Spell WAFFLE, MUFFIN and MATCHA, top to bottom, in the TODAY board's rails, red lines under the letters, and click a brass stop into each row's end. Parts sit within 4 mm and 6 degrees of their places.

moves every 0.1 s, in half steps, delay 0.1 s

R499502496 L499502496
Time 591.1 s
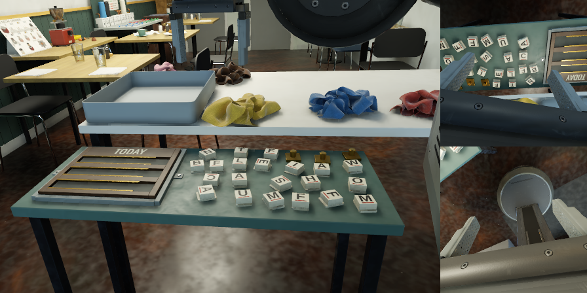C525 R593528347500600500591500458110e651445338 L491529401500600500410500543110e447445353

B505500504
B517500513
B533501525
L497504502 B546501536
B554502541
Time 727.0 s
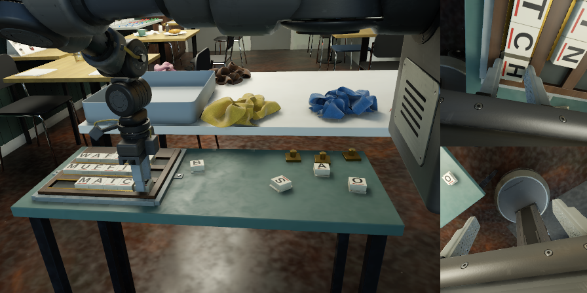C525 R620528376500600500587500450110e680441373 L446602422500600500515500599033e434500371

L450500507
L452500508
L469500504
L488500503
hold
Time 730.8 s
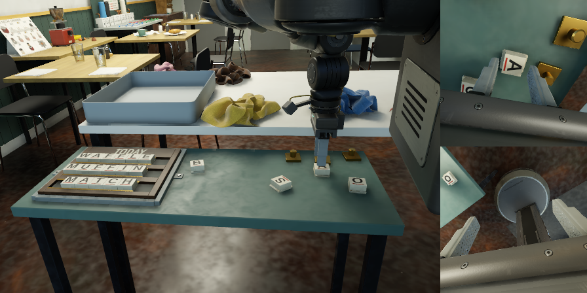C525 R620528376500600500587500450110e680441373 L555599437500600500515500599044e502504428

hold
hold
L500520500
L498536501
L497534499e507516500
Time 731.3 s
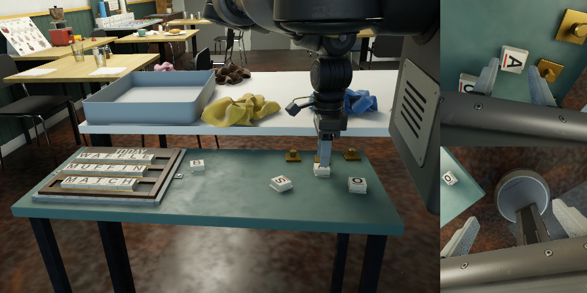C525 R620528376500600500587500450110e680441373 L556601437500600500515500599044e502505429

L500518500500502500460
L500504500500500500460
L500500500500500500460
L500498500500500500461
L500500500
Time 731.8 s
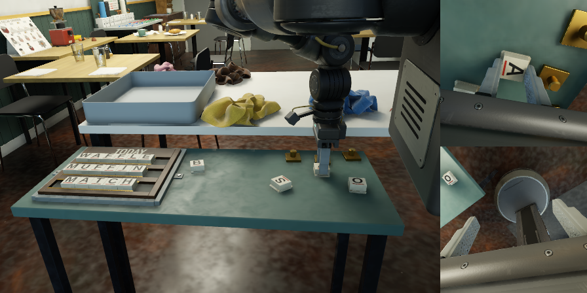C525 R620528376500600500587500450110e680441373 L556605437500600500515500599033e504507429

hold
L499494498
L497470499
L490444499
L471438496502500499500
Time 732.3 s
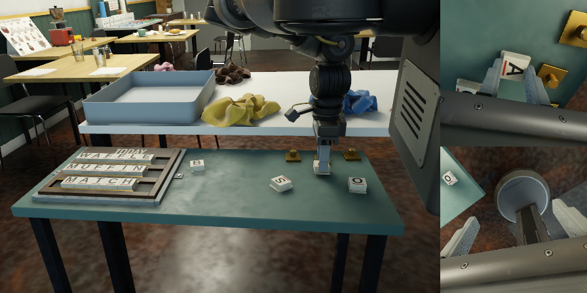C525 R620528376500600500587500450110e680441373 L556602437500600500515500599033e503506429

L444448492
L409470486503500501500
L382488482503500501500
L364498480504500499500e377490445
L360500481e372492431
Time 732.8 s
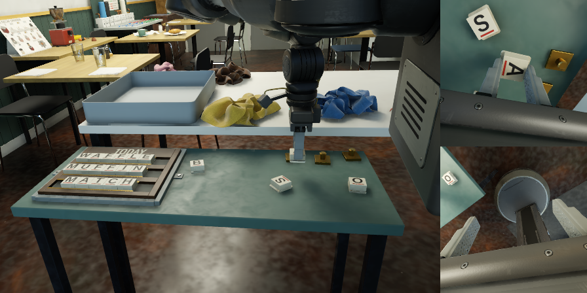C525 R620528376500600500587500450110e680441373 L536593434500600502515498599033e485499424

L361500480504500499500e375494420
L359502479e380498410
L361500480504498499500e388498401
L362498481504498499500e400494396
L361500480506500501500
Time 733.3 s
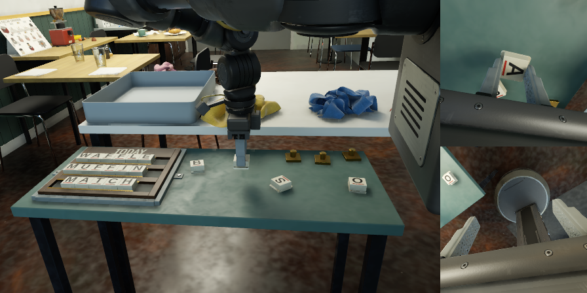C525 R620528376500600500587500450110e680441373 L502593430501600506514494599033e455498403

L360500481506500501500
L360500481504500499500
L361500480504500499500
L361502480504500499500
L370508481
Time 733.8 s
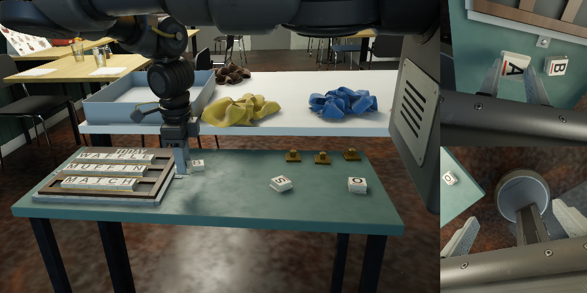C525 R619528376500600500587500450110e680441373 L467593425502600510515490598033e436498376

L391514484503500501500
L420516488504500502500
L458510494
L484504498
hold
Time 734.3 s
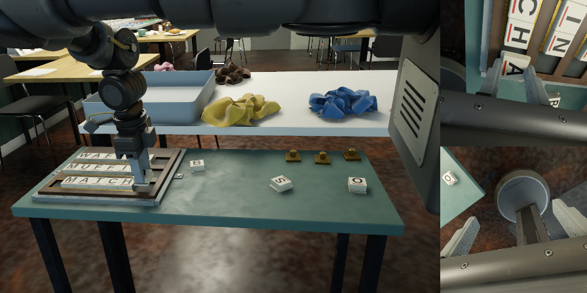C525 R619528376500600500587500450110e680441373 L447596422502599512515488598033e430499362

hold
hold
L502512499
L503522501
L502524499
L501516497
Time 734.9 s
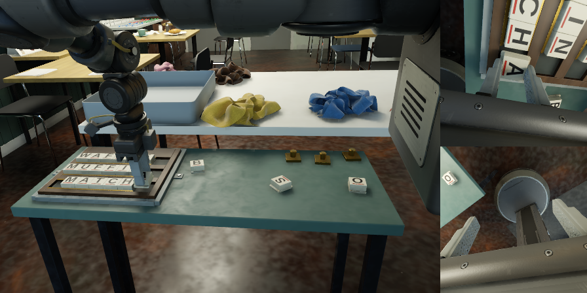C525 R619528376500600500587500450110e680441373 L447599422501599512515488598033e431499363

L501508494
L500504493497500499500
L499506496490500499500
L500510500482500502500
L499510503481500503500
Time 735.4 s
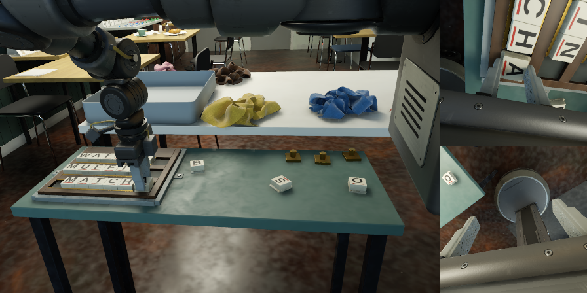C525 R620528375500600500587500450110e680441373 L447601421502600508515492599033e432500367

L496508505487500502500
L480502506494500502500
L461502507
L450502507
L452502508
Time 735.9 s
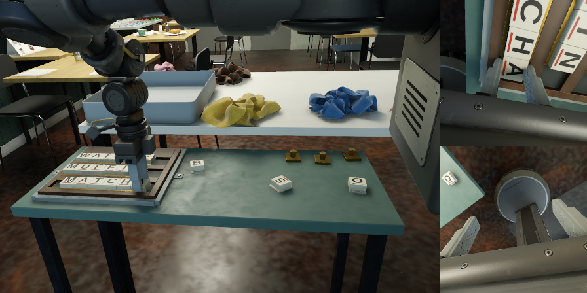C525 R620528375500600500587500450110e680441373 L442602422500600500515500599033e434500372

L470502506
hold
hold
hold
L500502500502500499511
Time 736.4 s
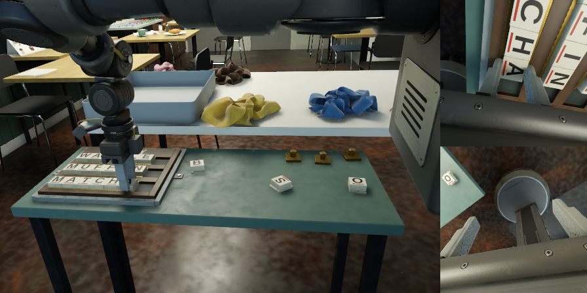C525 R620528375500600500587500450110e680441373 L437602423500600500515500599033e434500372

hold
hold
hold
L501486502
L504464502
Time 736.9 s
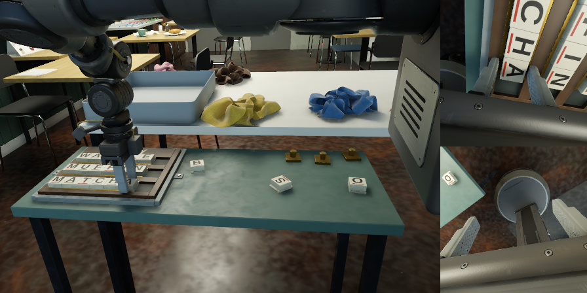C525 R619528376500600500587500450110e680441373 L437603423500600500514500599044e434500371

L519456507500500500490
L539468512
L572486524
Re500500500 L603496535e523494557
L624500542
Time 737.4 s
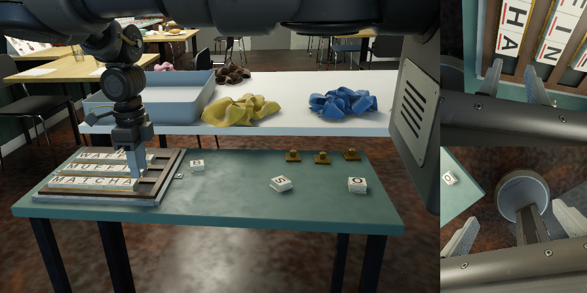C525 R619528375500600500587500450110e680441373 L447596426500600500514500599034e434499372

L632498547500498500500
L634500543
L637500543
L635500544
L635500544e577496590
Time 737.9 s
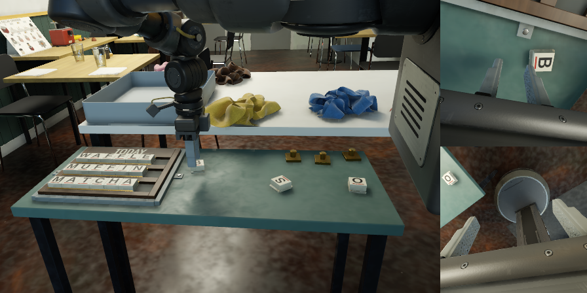C525 R619528376500600500587500450110e680441373 L479596437500600500514500599034e445499392

L635500544500498500500
L635498544
L635498544
L633498544
L633500544
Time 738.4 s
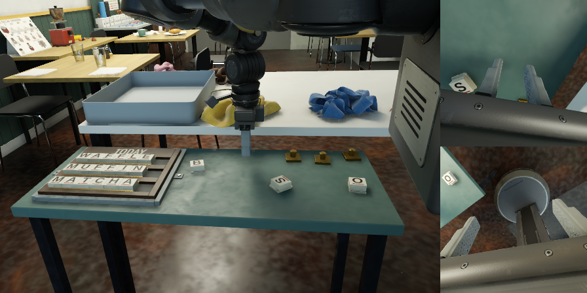C525 R620528376500600500587500450110e679441373 L512596448500600500513500599034e467499413

L631504545500498500500e618506558
L617510538e610510547
L592514530e593512534
L560514518e556510515
hold
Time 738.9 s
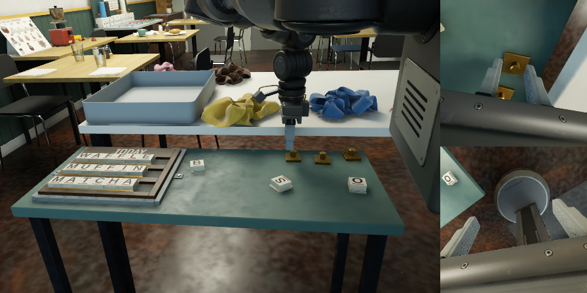C525 R620529376500600500587500450110e679441373 L540598457499600499512501599034e494502427

L505502504
hold
hold
L502522499500498500494
L501542502
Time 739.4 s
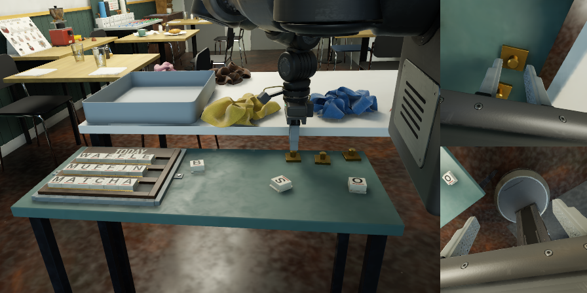C525 R620528376500600500587500450110e680441373 L542599458500600500512500599034e497502427

L500542500500498500500
L498520501502498499472
hold
L499500498500500500500
hold
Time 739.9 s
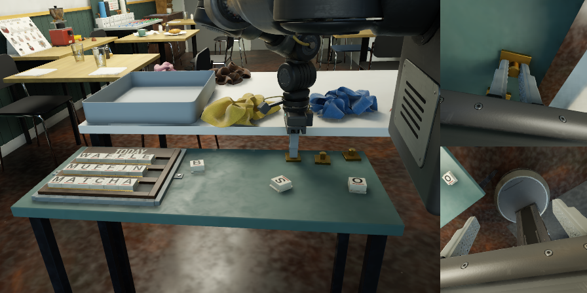C525 R620528376500600500587500450110e680441373 L542605458500600500510500599017e498507427

L500496500
L497472499
L490444499
L473436499
L447446497501500502500
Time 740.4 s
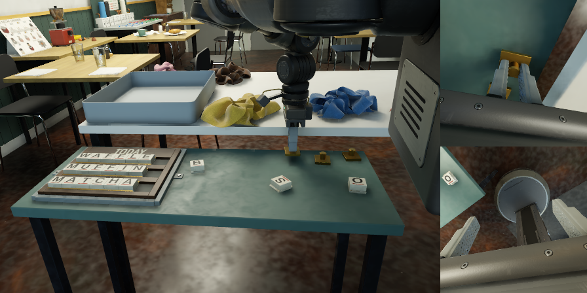C525 R620528376500600500587500450110e680441373 L541598458500600500510500599017e496504427

L415470495502502503500
L389488495505502504500
L372500496505502504500e408486456
L369500494505502504500e411488456
L369500494505502504500e415490451
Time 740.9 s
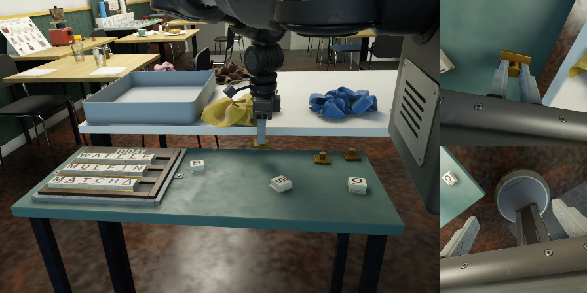C525 R619528376500600500587500450110e680441373 L517593457498600503512497599017e479498421

L369500494505500504500
L367498495505500504500
L366500493505502504500
L369500494506502506500
L369500494506502506500
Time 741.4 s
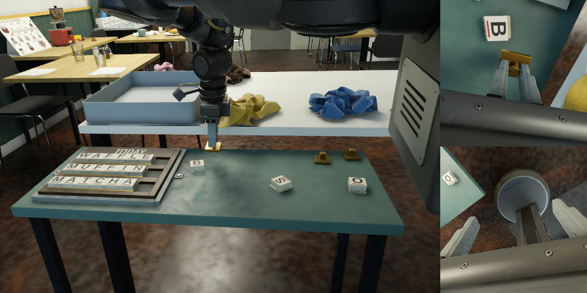C525 R619528376500600500587500450110e680441373 L484593456495600507513493599017e459497407

L371500495505502504500
L376504494505502504500e457496454
L398510496
L426512497503500505500
L460508498502500503500
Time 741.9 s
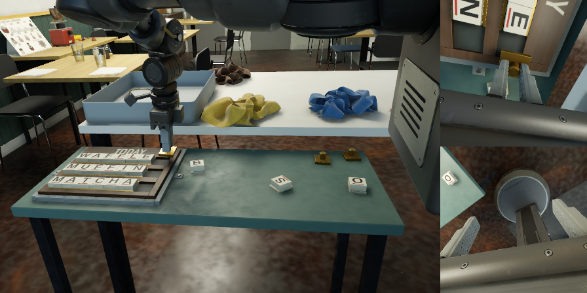C525 R619528376500600500587500450110e680441373 L455595455492599511515490598017e448497395

hold
hold
hold
hold
L500512500
L500522500
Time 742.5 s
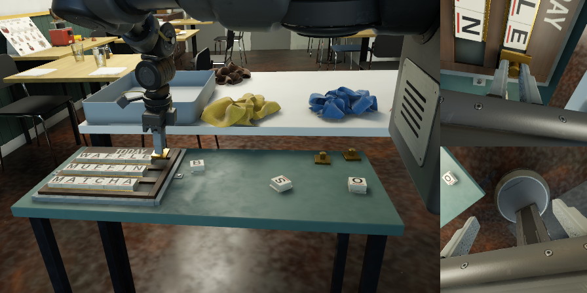C525 R620528376500600500587500450110e680441373 L452596454491599512515489598017e446498394

L501522497
L501514497
L503506493499500498500
L503504493496500498500
L502508496490500492500
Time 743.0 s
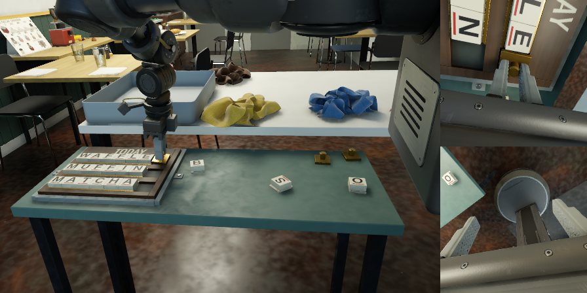C525 R619528376500600500587500450110e680441373 L452600454491599512515490598017e447499394

L502512499485500488500
L500514500482500488500
L499510503486500490500
hold
hold
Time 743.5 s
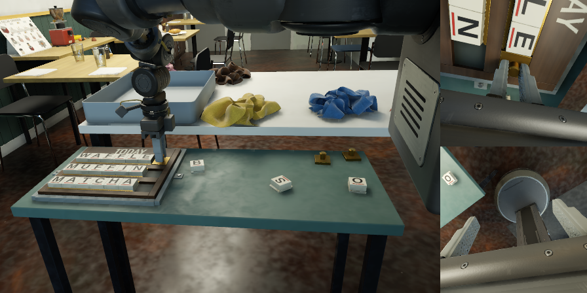C525 R620528376500600500587500450110e680441373 L452602454499600501514499599017e452501400

hold
hold
L500510500
L500516500
L500520500
hold
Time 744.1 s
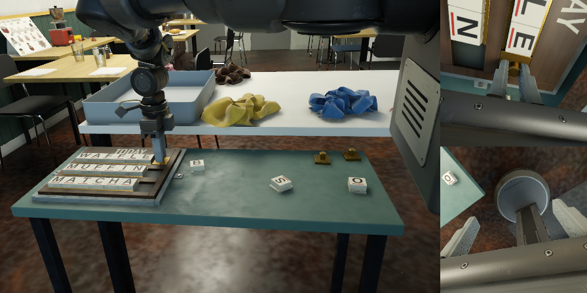C525 R620528375500600500587500450110e679441373 L452602454500600501514499599017e452501401

L500514500
L500508500
L500502500
L502496499
hold
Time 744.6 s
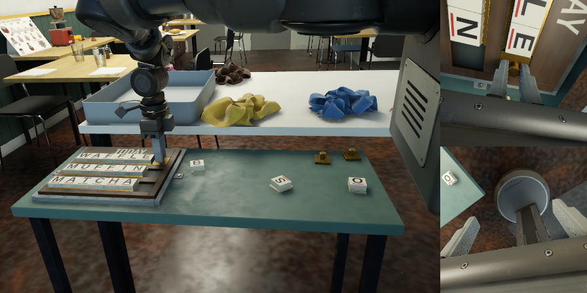C525 R620529375500600500587500450110e679441373 L452602454500600501514499599017e452502400

hold
hold
hold
L503500501497502499512
hold
L500500500
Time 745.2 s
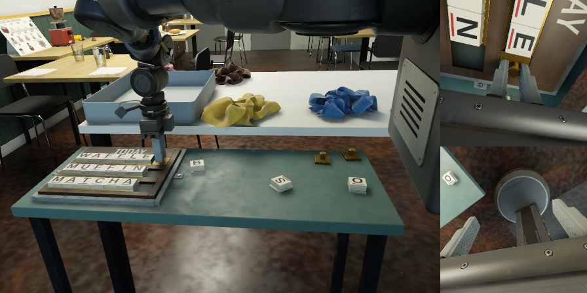C525 R619528376500600500587500450110e680441373 L452602454500600501514499599021e452501400

L499500498500500500500
L500496500
L502476499
L509458499500500500505
L531462499
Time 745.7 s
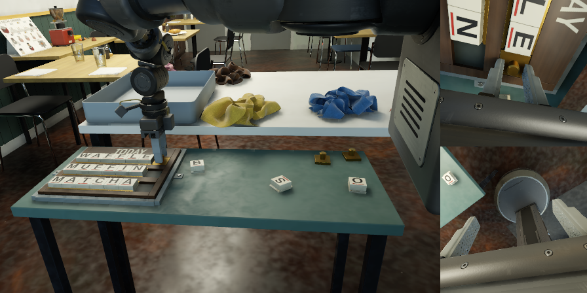C525 R619528376500600500587500450110e680441373 L452601454500600500515500599029e452501401

L557482498500502500500
L591496499
L618500500500502500500e523496523
L636500498500504500500e533494535
L640498498e543494543
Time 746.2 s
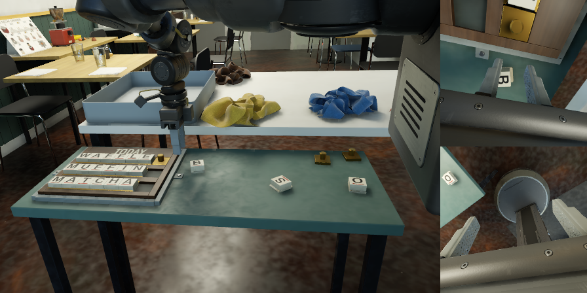C525 R619528376500600500587500450110e680441373 L471596454500600500516500599034e455498404

L642500497500504500500
L640500498
L639502496
L640500498499504498500
L640498498e588502557
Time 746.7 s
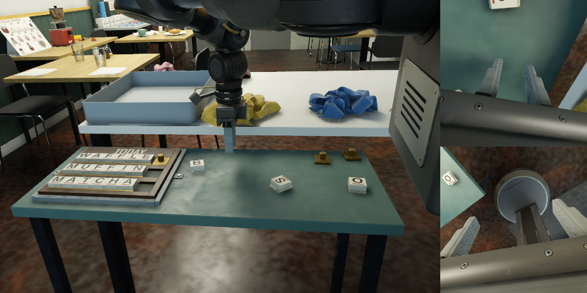C525 R619528376500600500587500450110e680441373 L503596454500600501518499598034e467499413

L640498498500504500500
L641498499
L640502498500504500500
L639502499
L630506497499504498500
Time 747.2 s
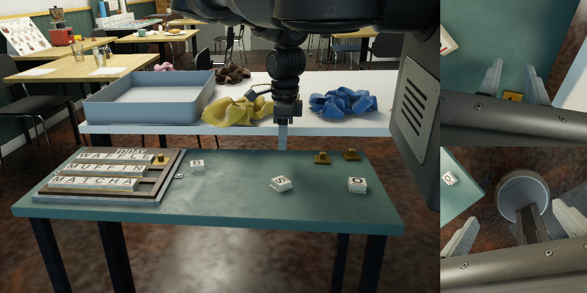C525 R620528376500600500587500450110e679441374 L537596453500600500521500598034e490500425

L609512497e597512522
L581514499500502500500e575510512
L543512500e545506506
hold
hold
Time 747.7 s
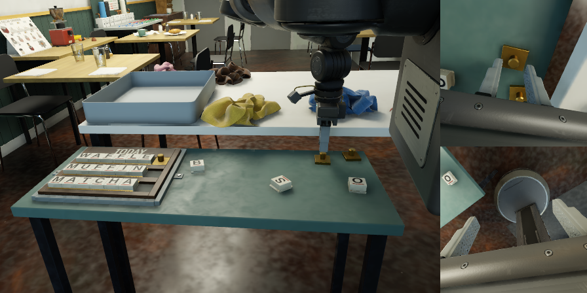C525 R620528376500600500587500450110e680441373 L561598453500600500523500597034e511503430

hold
hold
L500522500500500500494
L500542500
L498542501
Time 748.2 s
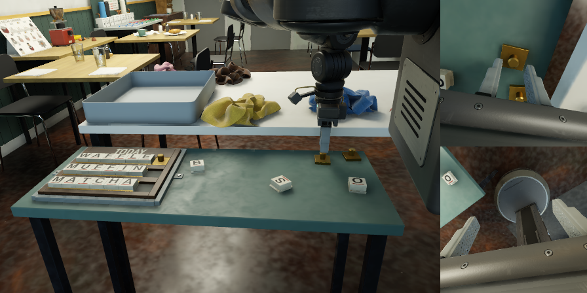C525 R620528376500600500587500450110e680441373 L561599453500600500523500597034e512504430

L499520503502498499472
hold
hold
hold
L500496500
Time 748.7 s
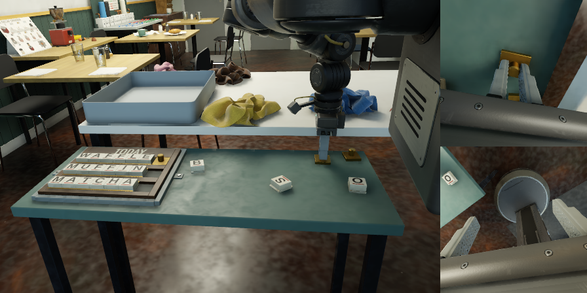C525 R620528375500600500587500450110e680441373 L561605453500600500522500598017e512507430

L497472499
L490444499
L471436496
L444448492501500502500
L406470486502498503500
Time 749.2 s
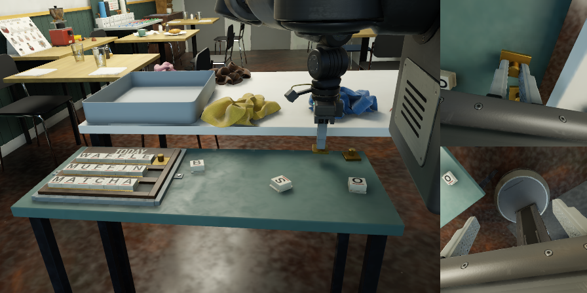C525 R620528376500600500587500450110e680441373 L557596452500600501522499598017e508502430

L379488485504498502500e390480472
L362500481504498502500
L357500480504496502500
L359498479502496503500
L360498481503496505500
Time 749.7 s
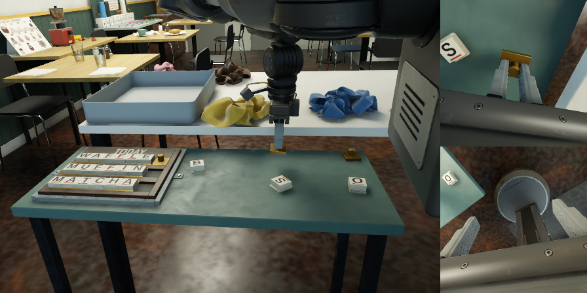C525 R619528376500600500587500450110e680441373 L523593448498600504520496598017e477498420

L358500482505498504500e395490433
L355500481505498504500
L357500480505496504500
L357498480505496504500
L358498482505496504500
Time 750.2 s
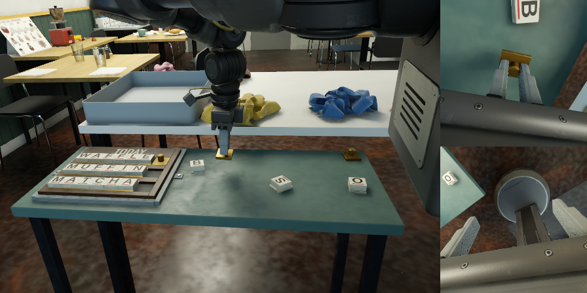C525 R619528376500600500587500450110e680441373 L492593444495600508517493598017e457497405

L357500480505498504500
L360502481505498504500
L367506481505498504500e451500427
L392508486
L418512490502498503500
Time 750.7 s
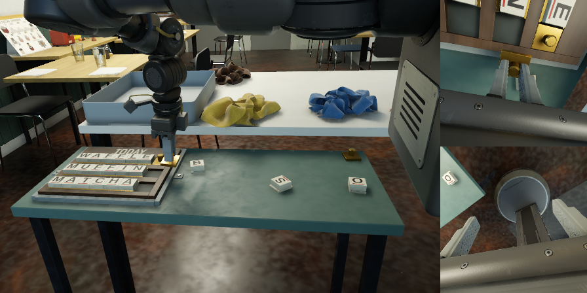C525 R619528376500600500587500450110e680441373 L458594439492599511516490598017e440498384

L457510493
L483504497501498502500
hold
hold
hold
L500510500500502500500
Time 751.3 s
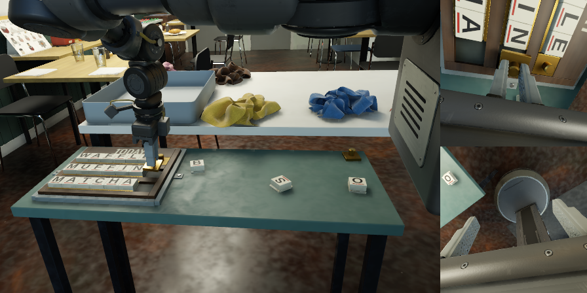C525 R620528376500600500587500450110e680441373 L450596438491599512515489598017e437499379

L500520500
L499522498
L502514499
L504508495
L506504494496500498500
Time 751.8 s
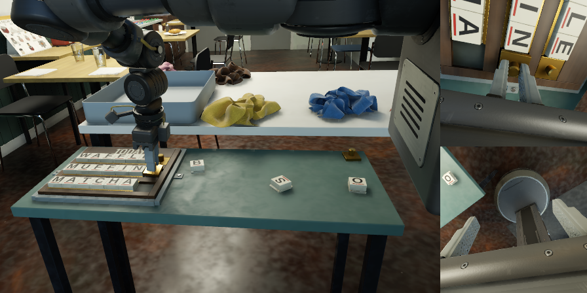C525 R619528376500600500587500450110e680441373 L449599438491599512516490598017e438499380

L504506495490500492500
L503510501484500487500
L501514502484500487500
L499512503486500490500
hold
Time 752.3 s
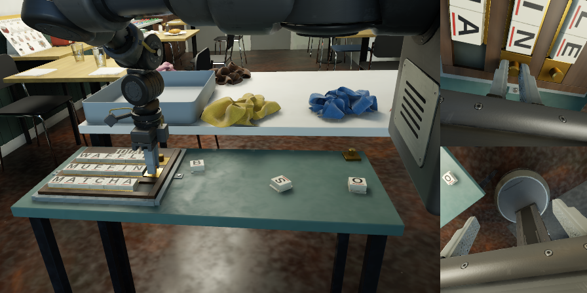C525 R619528376500600500587500450110e680441373 L450601438498600504515497599017e440500384

hold
hold
L500510500
L500516500
L500518500
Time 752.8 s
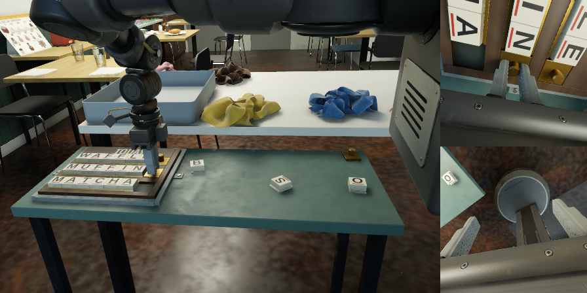C525 R620528375500600500587500450110e680441373 L449602438500600501515499599017e441500386

L500520500
L502514499
L502508499
L502502499
L502496499
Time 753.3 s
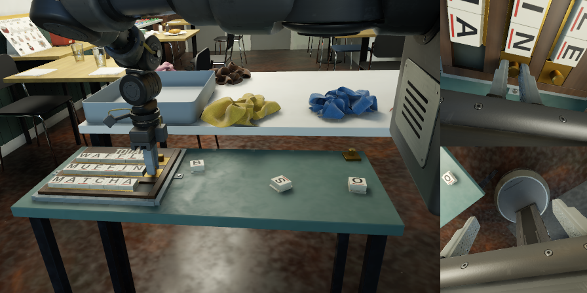C525 R620529375500600500587500450110e680441373 L449602438499600501515499599017e441500386

L503494501
hold
L503494501
hold
hold
L503496501
L503500501499500498512
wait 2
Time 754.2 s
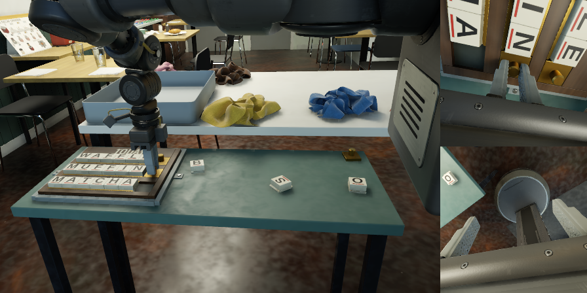C525 R619528376500600500587500450110e680441373 L449602438500600501515499599017e441500386

hold
L499496498
L502476499
L509458499500500500505
L528464503
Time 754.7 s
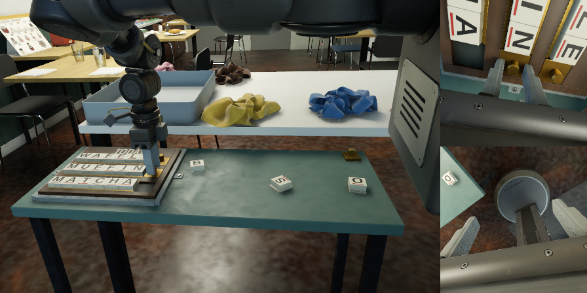C525 R619528376500600500587500450110e680441373 L450600438501600500515500599029e441500386

L555482507
L588496513e522492536
L615500517
L630500519498498501500
L636500517
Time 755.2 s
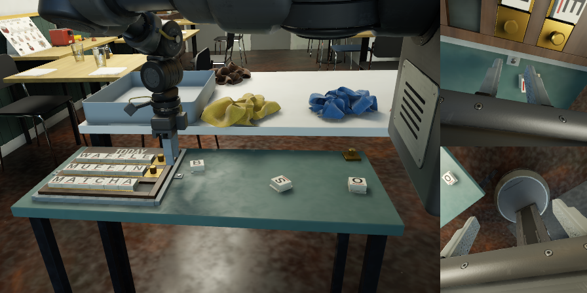C525 R619528376500600500587500450110e680441373 L469596441500600500515500599034e446498394

L636500517500498500500
L635500518
L635500518500498500500e578502573
L635498518e588496574
L638498519499498498500
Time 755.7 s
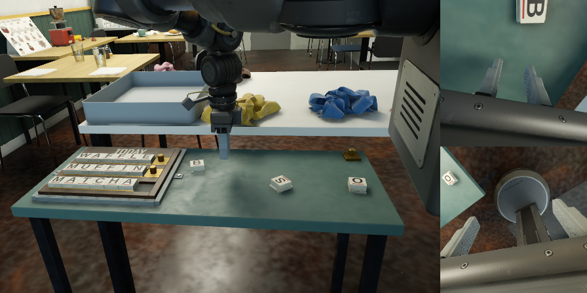C525 R619528376500600500587500450110e680441373 L498596445500600500513500599034e460499408

L638498519
L636500517500498500500
L638500519502498499500
L636500520
L636500520500498500500e619506538
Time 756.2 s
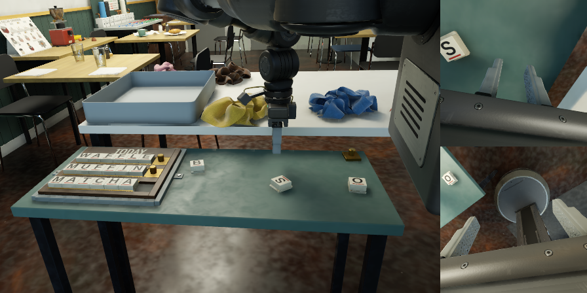C525 R619528376500600500587500450110e679441373 L532596449500600500512500599034e484500423

L636498517500498500500e625504532
L635498518e630502526
L634502517
L628506518502498499500
L605512514
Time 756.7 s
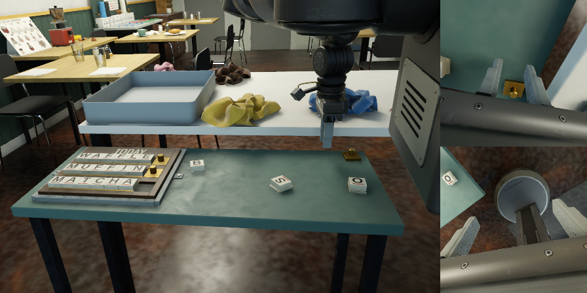C525 R620528376500600500587500450110e679441373 L565596454500600500510500599034e515502431

L577514511
L539512505
L516504502500500500500
hold
hold
